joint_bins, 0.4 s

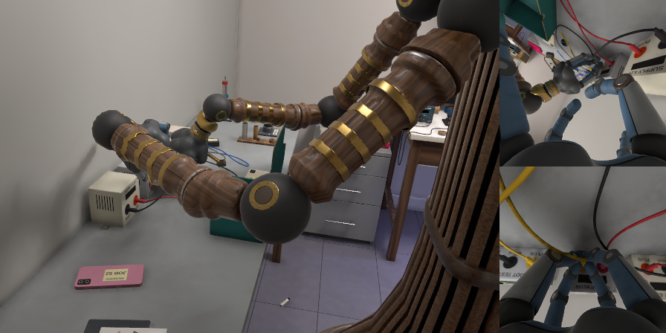R joints 52 32 -84 100 12 -77 -8, 752 -167 850, 53 -1 -85, 58 73 35, 10, tips 0 -13 178, 15 2 179, 1 16 179, -14 -2 179. L joints 41 49 -76 83 98 -67 -80, 718 -9 992, -4 -84 -53, 26 51 -82, 17, tips 0 19 163, 146 0 157, 0 -18 163, -146 0 158. Torso joints 440. Base. Camera 333 1026 1465, 12 -90 -42, -99 -16 5

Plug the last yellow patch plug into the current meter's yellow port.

124 130 131 123 128 130 129 0 128 125 131 132 128 132 128 132 132 124 128 132 128 128 128 128 128 128 128 23 128 128 128 128 128 128 128 128 128 128 128 128 128 128 128 128
